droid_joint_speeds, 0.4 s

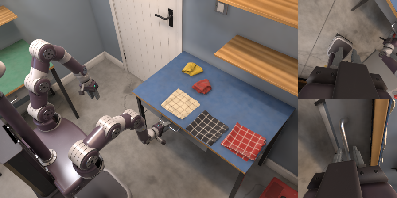R joints -5 84 27 63 7 -58 -91, 622 -158 675, 90 -2 -43, 43 -1 90, 34. L joints 9 21 4 133 22 21 -4, 366 206 928, 8 -12 -99, 42 -90 14, 30. Torso joints 683. Base. Camera -41 -818 2066, 41 50 -76, 70 -71 -9

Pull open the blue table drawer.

[0.01, 0.03, -0.02, -0.04, -0.01, 0.03, 0.00, 0.64, 0.00, 0.00, 0.00, 0.00, 0.00, 0.00, 0.00, 0.68, 0.000, 0.000, 0.000, 0.000]
